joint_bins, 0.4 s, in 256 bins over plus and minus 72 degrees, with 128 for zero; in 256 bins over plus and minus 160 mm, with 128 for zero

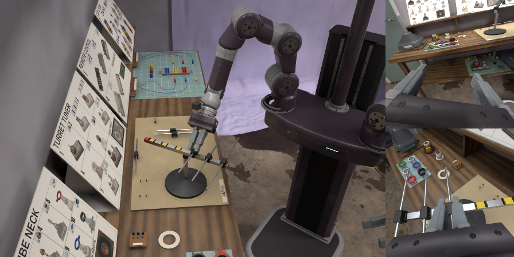R joints 44 4 47 116 114 44 15, 408 -332 201, 75 15 -64, 19 -98 0, 15. L joints 68 62 19 110 -112 -73 148, 314 294 114, 67 -71 -22, -73 -59 -35, 94. Torso joints 708. Base. Camera 1255 293 1075, -64 -48 -60, -60 80 1

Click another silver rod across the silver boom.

128 128 128 128 128 128 128 78 128 128 128 128 128 128 128 255 128 128 128 128
